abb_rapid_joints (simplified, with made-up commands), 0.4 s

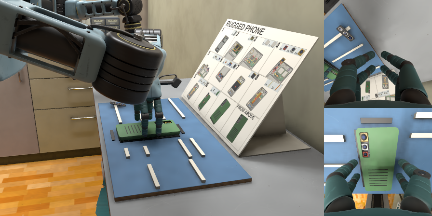R joints 69 18 -85 96 -110 90 -14, 417 0 41, 0 0 -100, 2 -100 0, 87, tips 19 -52 131, 19 52 131, -19 52 131, -19 -52 131. L joints 48 70 -49 116 -103 89 101, 446 296 115, 12 -7 -99, 50 87 -1, 12, tips 19 14 131, 19 -14 131, -19 -14 131, -19 14 131. Torso joints 758. Base. Camera 264 -749 384, 23 90 -36, 97 -24 2
T_ROB_R: MoveAbsJ [68.8,17.5,-85.1,95.8,-110.2,90.4,-13.5], v10, fine, tool0;
T_ROB_R: g_MoveTo 87.4;
T_ROB_R: Set_thumb [18.5,-51.8,131.1];
T_ROB_R: Set_index [18.6,51.8,131.2];
T_ROB_R: Set_middle [-18.6,51.7,130.9];
T_ROB_R: Set_ring [-18.6,-51.8,131.3];
T_ROB_L: MoveAbsJ [48.4,69.8,-48.8,115.9,-102.8,88.8,100.6], v10, fine, tool0;
T_ROB_L: g_MoveTo 11.7;
T_ROB_L: Set_thumb [18.7,13.8,131.2];
T_ROB_L: Set_index [18.6,-14.1,131.1];
T_ROB_L: Set_middle [-18.6,-13.7,131.1];
T_ROB_L: Set_ring [-18.6,13.9,131.0];
Set_torso [757.6];
Set_base [0.0,0.0,0.0];

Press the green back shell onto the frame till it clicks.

T_ROB_R: MoveAbsJ [67.7,17.3,-86.1,94.8,-111.3,88.9,-13.9], v40, fine, tool0;
T_ROB_R: g_MoveTo 87.8;
T_ROB_R: Set_thumb [18.5,-52.1,131.0];
T_ROB_R: Set_index [18.6,52.2,130.8];
T_ROB_R: Set_middle [-18.6,51.6,130.7];
T_ROB_R: Set_ring [-18.6,-52.1,131.2];
T_ROB_L: g_MoveTo 12.1;
T_ROB_L: Set_thumb [18.8,14.0,131.3];
T_ROB_L: Set_index [18.6,-14.4,131.2];
T_ROB_L: Set_middle [-18.6,-13.8,131.1];
T_ROB_L: Set_ring [-18.6,14.4,131.3];
Set_base [-0.1,0.1,0.0];
